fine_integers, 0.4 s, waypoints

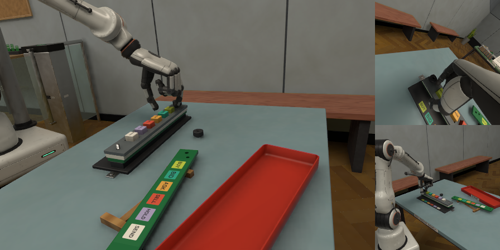R 470 393 922, 0 1 -100, 77 63 0, 29, tips 21 32 176, 22 102 178, 9 62 104, -14 58 92, -31 57 82. Base. Camera 1041 -253 1182, -56 74 -37, 82 57 -9
47018,39308,92152,-13441,-28321,-133,2884,2130,3163,17617,2172,10202,17771,882,6151,10446,-1390,5796,9186,-3077,5663,8230,0,0,0

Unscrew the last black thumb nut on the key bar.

46905,40229,92195,-13944,-28124,53,2865,2143,3166,17619,2160,10126,17765,871,6214,10556,-1395,5747,9340,-3030,5616,8425,-17,9,-3
